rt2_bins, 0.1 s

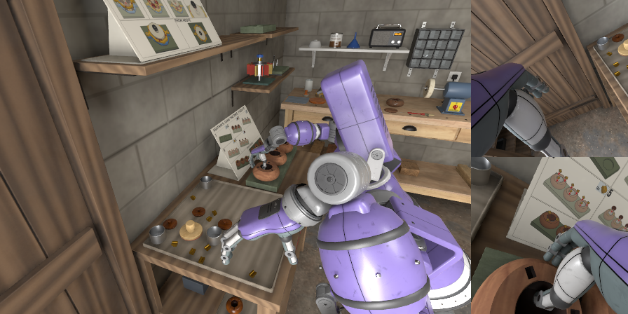R 481 -439 907, -3 2 -100, 88 -47 -4, 49, tips 15 15 124, 24 78 126, 7 79 126, -10 40 66. L 370 350 1202, 0 0 -100, -100 0 0, 96, tips 15 12 123, 21 -106 124, 4 -106 125, -13 -107 122. Base. Camera 336 680 1592, 20 -85 -49, -98 -22 -2

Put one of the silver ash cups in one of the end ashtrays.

0 128 128 136 128 128 128 127 128 128 128 128 128 128 128 128 128 128 128 128 128 128 128 128 128 128 0 128 128 128 128 128 128 128 128 128 128 128 128 128 128 128
